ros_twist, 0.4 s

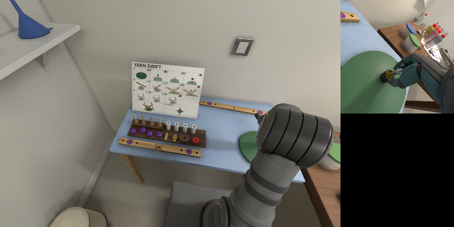R 411 -244 80, 4 3 -100, 7 -100 -2, 23, tips 13 23 105, 18 61 105, 3 57 105. Base. Camera 16 171 682, 64 11 -76, 17 -99 0

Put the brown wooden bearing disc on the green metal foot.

twist: {linear: {x: 0.004, y: 0.014, z: 0.108}, angular: {x: 0.00, y: 0.00, z: 0.00}}
gripper: {position: 0.062}
thumb: {thumb_x: 0.000, thumb_y: -0.050, thumb_z: 0.000}
index: {index_x: 0.000, index_y: 0.053, index_z: 0.000}
middle: {middle_x: 0.000, middle_y: 0.050, middle_z: 0.000}
cmd_vel: {linear: {x: 0.000, y: 0.000}, angular: {z: 0.000}}
